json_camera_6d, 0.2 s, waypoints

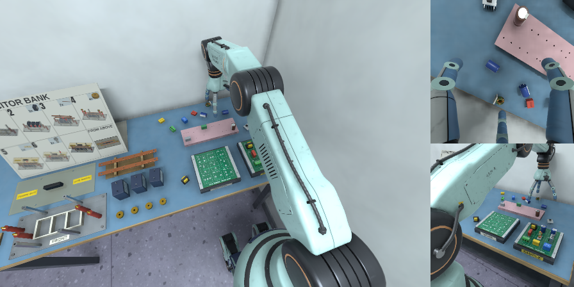R 18 -195 852, 11 63 77, -95 30 -11, 142, tips 0 -82 147, 71 41 147, -71 41 147. Base. Camera 1489, 0 -54 -84
{"arm": {"position": [0.018, -0.195, 0.852], "rotation": [0.300, 0.719, -0.627, -0.948, 0.300, -0.109], "gripper": 0.142, "thumb": [0.000, -0.082, 0.147], "index": [0.071, 0.041, 0.147], "middle": [-0.071, 0.041, 0.147]}, "base": [0.000, 0.000, 0.000]}

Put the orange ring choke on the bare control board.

{"arm": {"position": [0.016, -0.191, 0.864], "rotation": [0.300, 0.725, -0.620, -0.948, 0.300, -0.108], "gripper": 0.142, "thumb": [0.000, -0.082, 0.147], "index": [0.071, 0.041, 0.147], "middle": [-0.071, 0.041, 0.147]}, "base": [0.000, 0.000, 0.000]}
